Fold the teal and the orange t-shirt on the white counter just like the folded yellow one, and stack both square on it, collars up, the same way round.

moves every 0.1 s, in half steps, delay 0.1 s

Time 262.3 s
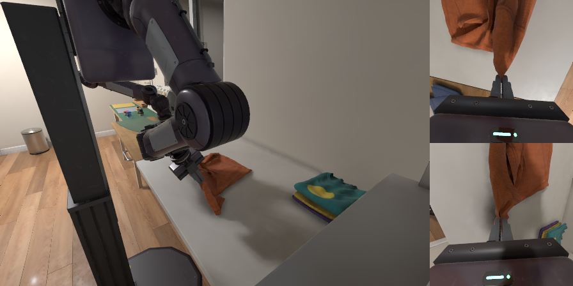C523 R486603401541587527573451548003e497519319 L446598483523596515420527446003e353512491

R488514483 L464512505507500489500
R488514483502500498500 L464514503507500491500
R489514485 L464518501507498491500
R489514485 L468520499507498491500
R489514487 L470522497507500491500
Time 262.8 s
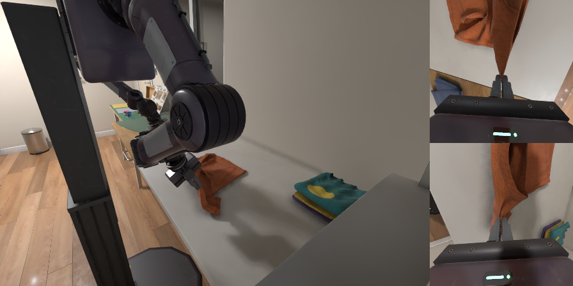C523 R483607397542586528572450548003e496520319 L436602484531593520423537448003e349500498

R491514487502502498500 L471522493507500491500
R491516489 L473524490505498493500
R489514489500500498500 L477524490505498493500
R493508493 L485514493504500496500
L494504499
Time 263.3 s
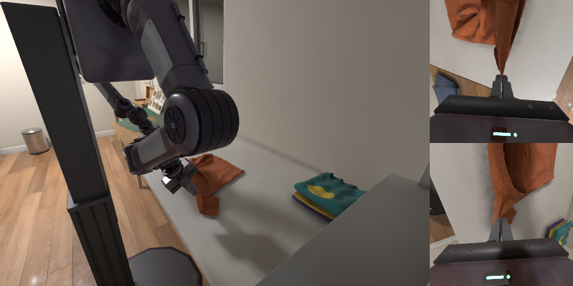C523 R480611394543586529572449547003e493521319 L429608482538589525426545450003e347501495

hold
hold
hold
R500500496
hold
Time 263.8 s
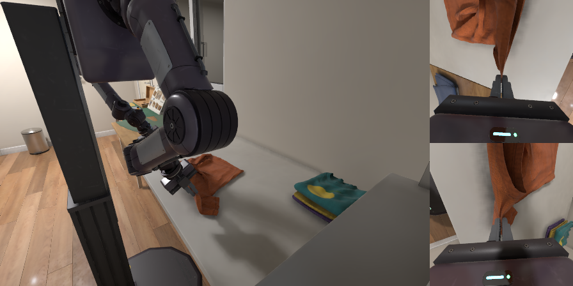C523 R480612394543586529572449547003e493522319 L428609482538589525426546451003e347501494

hold
L500498500
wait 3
R514480505502500498500 L517486507502500498500
R529462511502500496500 L531472513504500496500
R537456515502500496500 L538466519504498496500
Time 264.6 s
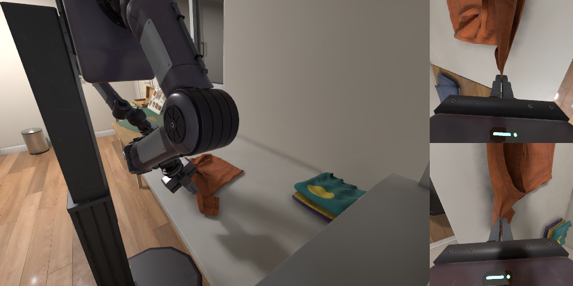C523 R482609395543585529571448547003e494521319 L431607482540588526427547451003e347501494

R538456517502500496500 L538466519504498496500
R537456515501500494500 L538466519504500496500
R535458515503500494500 L538466519504500496500
R536458517e522484500 L538466519504500496500
R538458517502500496500e524482500 L538468519506500495500
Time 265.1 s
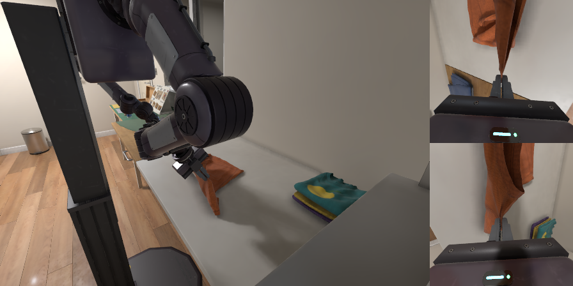C523 R492597399547583531569444546003e498517317 L441599487543586528429551452003e349501497

R538460517504500496500 L538470519506498495500
R540462517504500496500 L538470519506498495500
R540464517504498496500 L538470519506498495500
R538464519506498495500 L540470519506498495500
R540464519506500495500 L540472519506500495500
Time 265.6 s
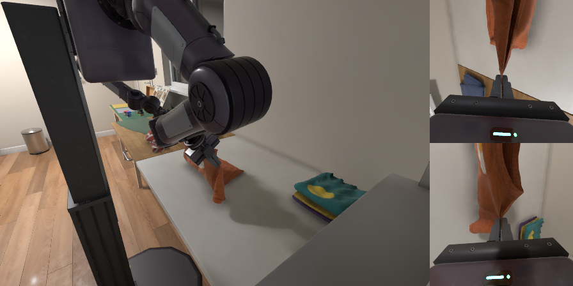C523 R503587405549580534566440545003e503511316 L452591492546583533431556454003e351503497

R542464518504500496500 L538472519506500495500
R542464520504498496500 L538472521506498495500
R540464521506498495500 L540472521504498496500
R542466518506500495500 L538472519504498496500
R540466519504500496500 L538472519506498495500
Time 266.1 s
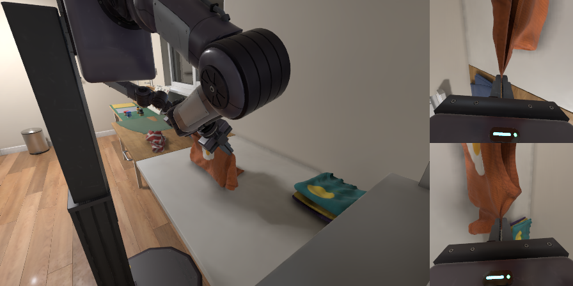C523 R514577410552577538564436543003e507504314 L463584498549579537434561456003e354508497

R540464521504498496500 L536470519506498495500
R540462521506498497500 L536470519506498495500
R538462519506498497500 L536470517506498495500
R538462519504498496500 L536468517506500495500
R538462517504500496500 L534468517506500495500
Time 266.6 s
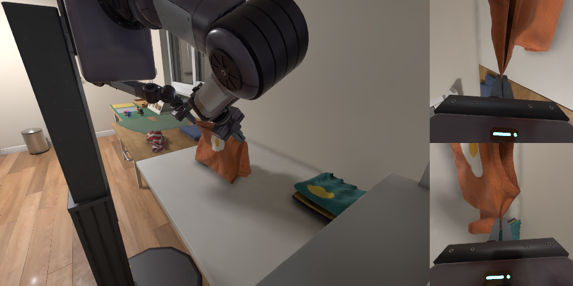C523 R525567416554573542561432541003e510497311 L473576502551575541437566458003e359513497

R536460517504500498500 L534468517504498496500
R536460517504498498500e512478501 L534468519504498496500
R536460519504498498500 L534466517506498495500
R536458519504500498500 L532466517506498495500
R536460517504500498500 L532466517506498495500
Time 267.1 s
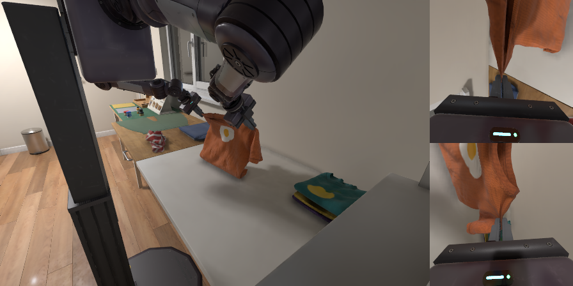C523 R536557422555570545558429539003e513492311 L483567507554571545440570460003e365518497

R536458517504498496500 L532464517504498496500
R536458517504498496500 L531464515504498496500
R534456517504500498500 L531464515506498495500
R532456517504500498500 L529462515
R532456517504498496500 L527462516504500496500
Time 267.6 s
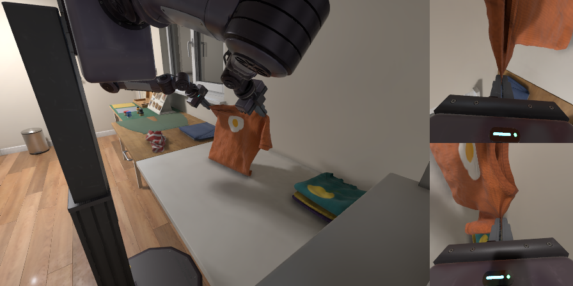C523 R546545427557567548556426537003e515491313 L493558512556567548444574462003e372521498

R531454515504498496500 L527462514506498495500
R527452514 L525460514506498495500
R527454514504500498500 L523460514504498496500
R525452514504498496500 L523460514504498496500
R523450514504498496500 L521458512504498498500
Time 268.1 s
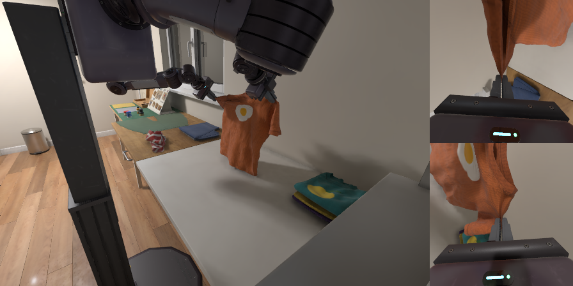C523 R555533431558564551553423536003e519491317 L501547516558564551447577464003e379524498

R525450512504500496500 L521456512504500498500
R523450512504500496500 L521456512504500498500
R521448512504498498500e516490519 L521456510504498496500
R521446512504498498500 L519454510504498496500
R521446510504498496500 L517454511504498498500
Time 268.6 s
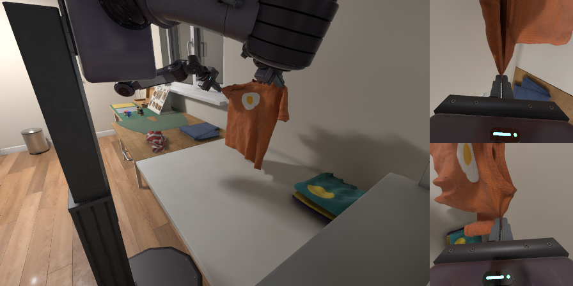C523 R562519435559560554550421534003e522490321 L508535519559560554450580466003e387526499

R519444510 L517452511504498498500
R517444509504500496500 L517452509504498496500
R515448509504500496500 L513456509
R509468505 L507472505
L500490502502500500500
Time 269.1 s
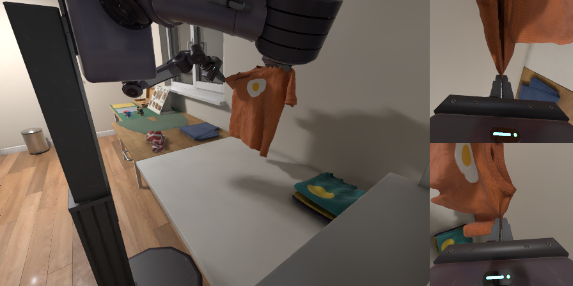C523 R567506438560557556547418532003e526488326 L513523521560558556452581468003e396527499

L496498500
R496496498
hold
hold
hold
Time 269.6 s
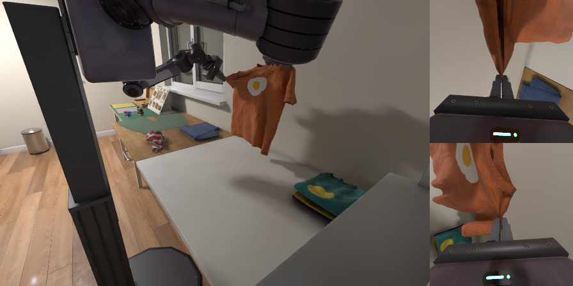C523 R567505438560557556548418532003e526488327 L513523521560557556452582468003e397527499

hold
hold
hold
hold
hold
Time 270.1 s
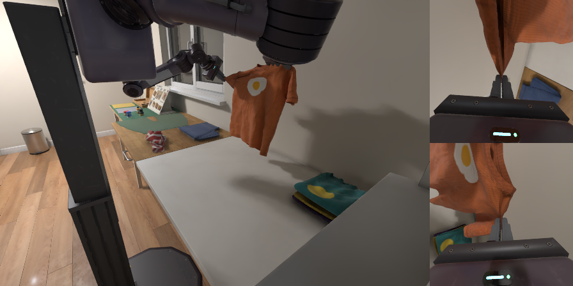C523 R567505438560557556548418532003e526488327 L513523521560557556452582468003e397527499

hold
hold
hold
B500501499
B498504493
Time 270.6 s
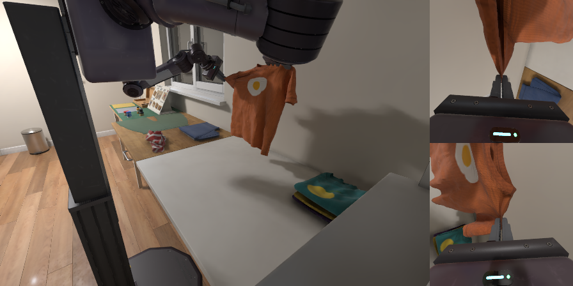C523 R567505438560557556548418532003e526488327 L513523521560557556452582468003e397527499

B495510484
B492516474
B490522465
B487528456
B485533449
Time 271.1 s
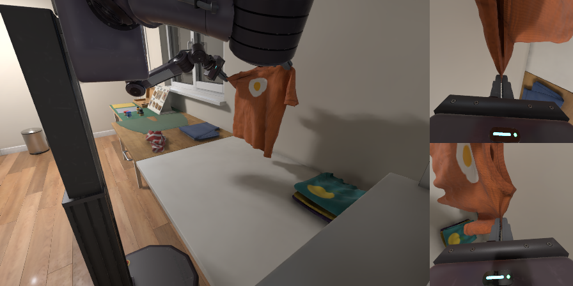C523 R563505429565557551550418527003e515488323 L516523516565557551449582473003e398527504

B484537442
B483540435
B482544430
B481547426
B480549423
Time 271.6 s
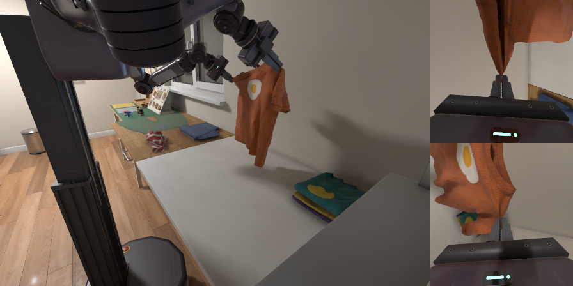C523 R547505407575557534555418515003e476488316 L523523503575557534444582486003e405527519

B479550421
B479551420
B479551420
B480549422
B481547425
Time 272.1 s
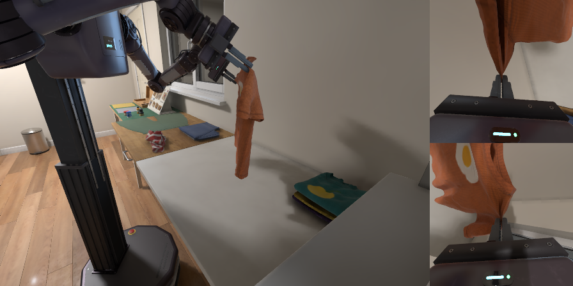C523 R520505386582557509557418497003e426488320 L526523486582557510442582504003e418527536

B481545429
B482542433
R496498500 B484538439
B485534446
B487529454
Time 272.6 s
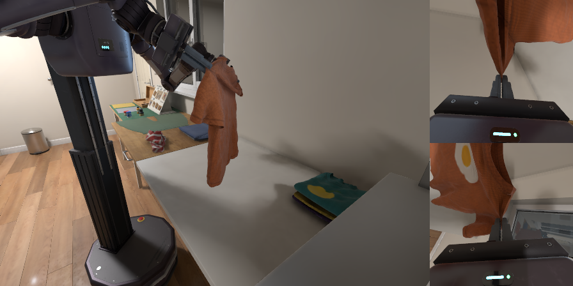C523 R494505376581557488555418483003e384488337 L525523470581557488445582518003e434527546

B489523462
B492518471
B494512480
B497506490
hold
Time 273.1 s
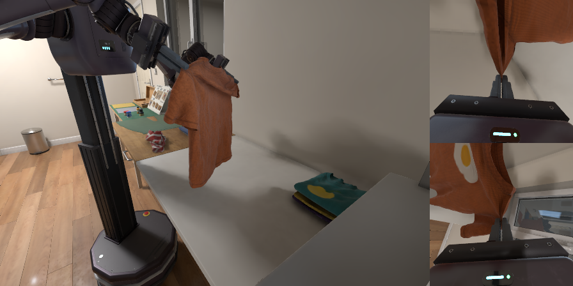C523 R481505373579557478552418477003e365488349 L523523464579557479448582524003e443527550

hold
hold
hold
hold
hold
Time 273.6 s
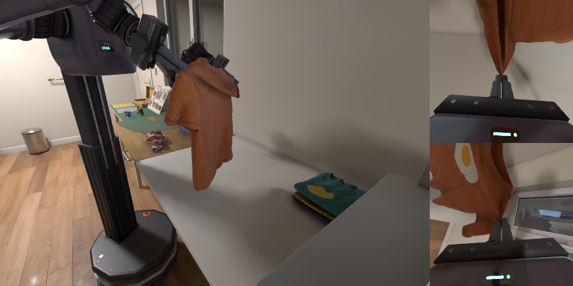C523 R481505373579557479552418476003e365488349 L523523463579557479448582525003e443527550

hold
hold
hold
hold
hold
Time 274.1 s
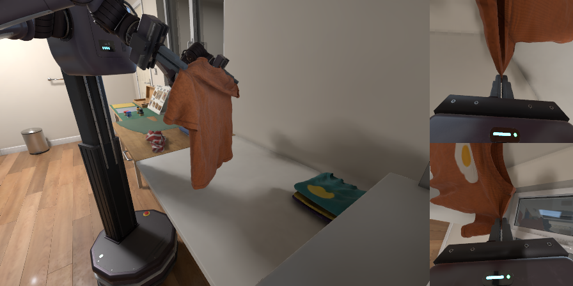C523 R481505373579557479552418477003e365488349 L523523463579557479448582524003e443527550

L496498502
hold
hold
hold
hold
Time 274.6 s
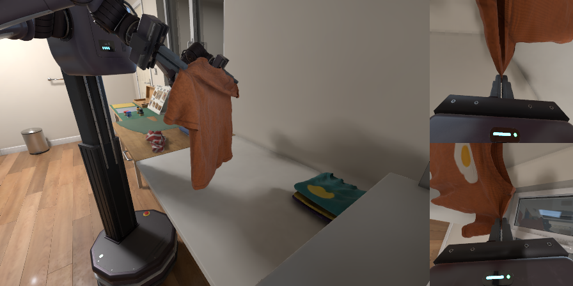C523 R481505373579557479552418477003e365488349 L523523463579557479448582524003e443527550

hold
hold
hold
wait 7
R498498502 L502500502
R498500502500502500500 L508502501500502500500
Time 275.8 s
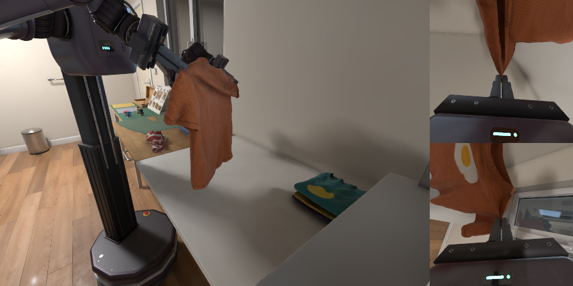C523 R481505373579557479552418477003e365488349 L523523463579557479448582524003e443527550

R500502504500504500500 L514504499
R504504504500506500500 L520508494502504500500
R506504503500508500500 L528508494502504498500
R507506505500508500500 L533510491502506498500
R507508505500510500500 L539512490504506498500
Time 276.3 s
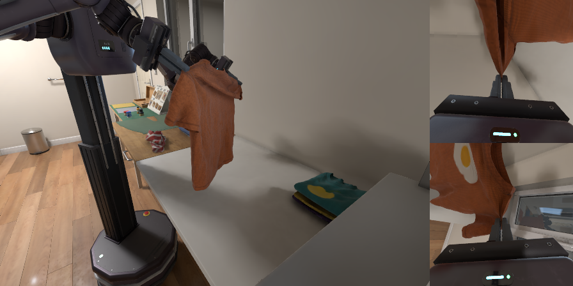C523 R482506373578557475551418474003e368489350 L528525461579557477449582527003e442529546

R509508505502512500500 L541516488504506498500
R511510507502512500500 L547516486502508498500
R511512507500512500500 L551516483502508500500
R511512507500514502500 L553518481504510500500
R513512509502514502500 L555518481504510498500
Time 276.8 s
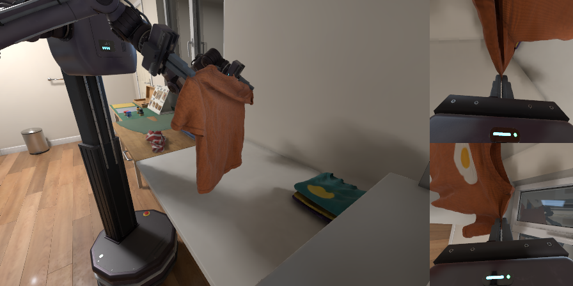C523 R486510375575557468549419468003e376492352 L540530457578557473451581532003e445530538

R515512511502514500500 L555520481504510498500
R515512511500516500500 L556520479504510498500
R515512513500516500500 L556520477504510498500
R515512515502514500500 L554520477504510498500
R515512515502514500500e547478514 L554520477504510498500
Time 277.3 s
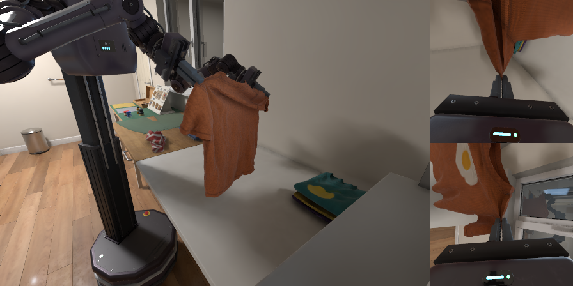C523 R490514377570559459544419461003e388496358 L556536450576557468456580540003e452527530

R516512517502514502500e552430497 L552518477504508498500
R516510517502512502500e552402499 L548516478504508498500
R513510511502514502500e549406506 L546516478504508498500
R511510509502514500500e543424514 L542516480504508498500
R511508509500512500500e540442523 L539512482502508498500
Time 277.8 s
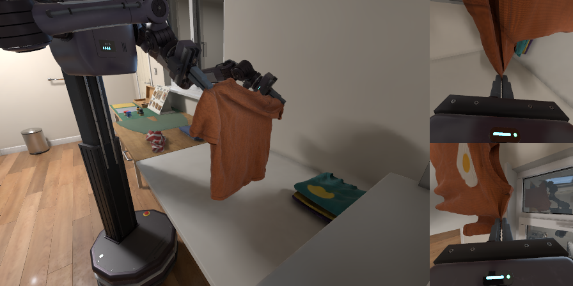C523 R496518380564560451539421454003e402479360 L571542443574557464461580546003e460520521

R511508509500510502500e538456523 L533510483502506498500
R509506509502508502500e530466521 L529510485504506498500
R507506507502508500500e526474520 L523508486
R505504506500506500500e522482518 L517504488502504498500
R502502504500504500500e515490513 L511504493
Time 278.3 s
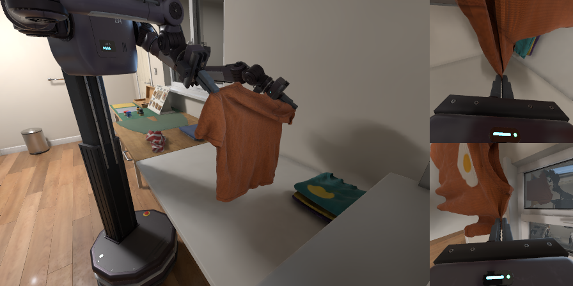C523 R500521382559561446535421449003e410467365 L580545438572557461465579550003e466512513

R498500504e509490507 L504502498
R496498502500502500500
hold
L498496504500500500500
hold
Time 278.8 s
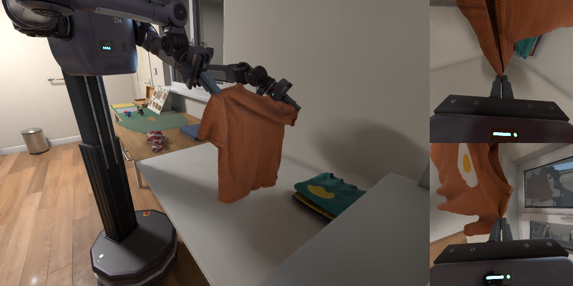C523 R501521383557561445534421449003e413464368 L582546437572557460466579551003e467509510

hold
L496498500
hold
hold
hold
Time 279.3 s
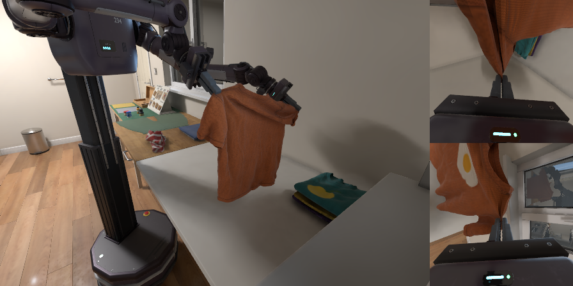C523 R501521383557561445534421449003e413465368 L583546437572557460466579551003e468509510

hold
hold
hold
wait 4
R484516520502498500500e507490505 L484516520502500500500
R471536537506498501500e513478513 L471536537504502502500
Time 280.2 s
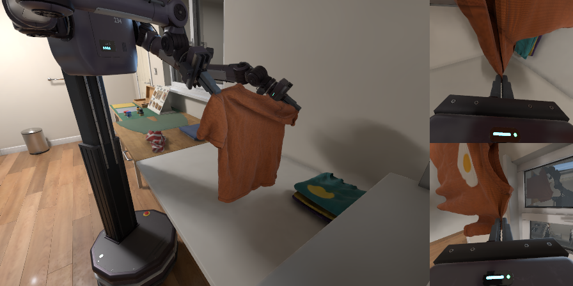C523 R501522383557561445534421449003e413465368 L582546437572557460466579551003e468509510

R466542545506498501500e518478518 L466546545504502504500
R468540545506500503500e518482522 L470544545504500504500
R470542543506500503500e520482526 L470546543504500504500
R470544541506498503500e521480528 L472546541504500504500
R467546539506498503500e521476532 L471546539504502504500
